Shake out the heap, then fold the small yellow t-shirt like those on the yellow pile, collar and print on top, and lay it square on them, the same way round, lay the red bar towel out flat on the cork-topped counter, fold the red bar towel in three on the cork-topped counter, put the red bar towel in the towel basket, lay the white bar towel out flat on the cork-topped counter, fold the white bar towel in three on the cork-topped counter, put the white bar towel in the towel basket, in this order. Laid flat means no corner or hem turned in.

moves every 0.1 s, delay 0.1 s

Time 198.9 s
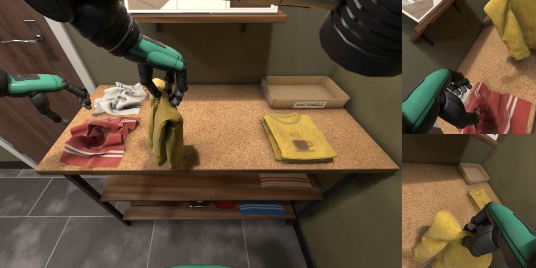C547 R482556330500600500585500553001t517531624i521547625m502547626r487547622l472549609e542507294 L417575339511598514437517425050t515486624i521421625m504421625r487420621l472418609e373535235 E500538

hold
hold
hold
hold
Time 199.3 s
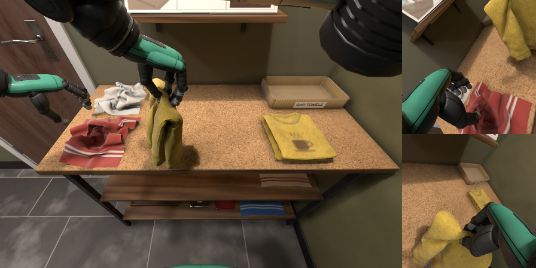C547 R482556330500600500585500553001t517531624i521547625m502547626r487547622l472549609e542507294 L417575339511598514437517425050t515486624i521421625m504421625r487420621l472418609e373535235 E500538

hold
hold
hold
hold
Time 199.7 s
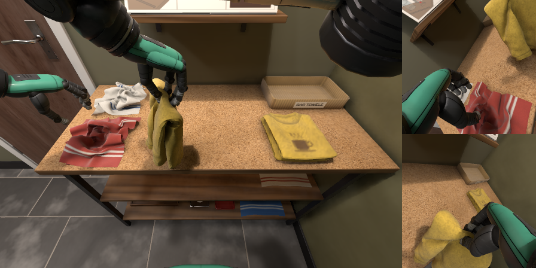C547 R482556330500600500585500553001t517531624i521547625m502547626r487547622l472549609e542507294 L417575339511598514437517425050t515486624i521421625m504421625r487420621l472418609e373535235 E500538

hold
R509497503500497500500
R519495506501494499500e522490499
R530492510501491499500e530478494
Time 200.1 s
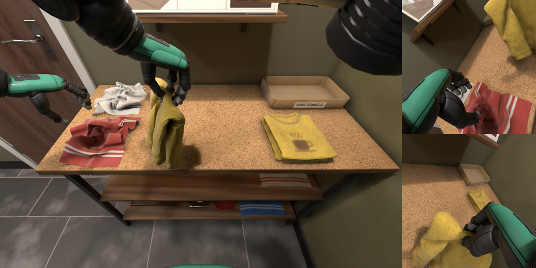C547 R486556331501600501582499557001t517531624i521547625m502547626r487547622l472549609e546506294 L417575339511598514437518425050t515486624i521421625m504421625r487420621l472418609e373535235 E500538

R537491513501489499500e537474490
R539491513501488499500e541482491
R539492513501488499500e542492493
R539492515501489499500e542496492
